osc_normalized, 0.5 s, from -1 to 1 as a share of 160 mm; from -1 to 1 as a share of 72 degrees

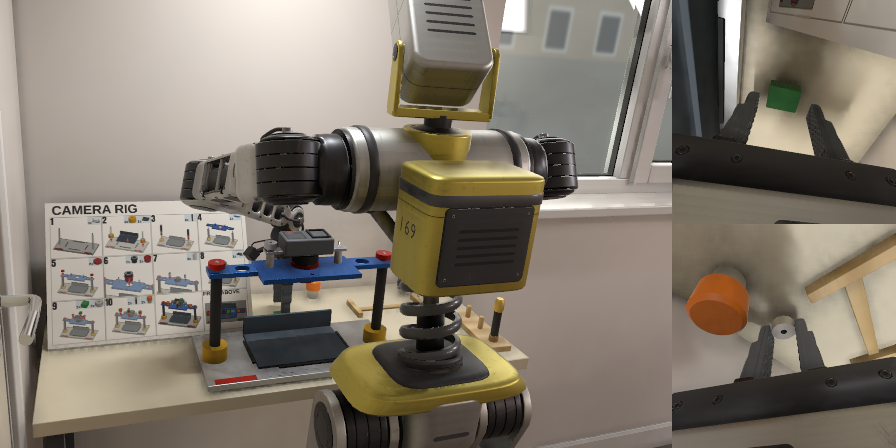R 591 -280 30, 12 31 -94, -93 36 0, 25. L 491 84 50, 0 0 -100, 100 0 0, 54. Base. Camera -772 477 668, 88 -36 -30, -35 -93 8

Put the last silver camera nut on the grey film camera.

[-0.235, 0.284, 0.309, 0.003, -0.001, 0.083, 0.70, 0.000, 0.000, 0.000, 0.000, 0.000, 0.000, 0.02, 0.000, 0.000, 0.000]
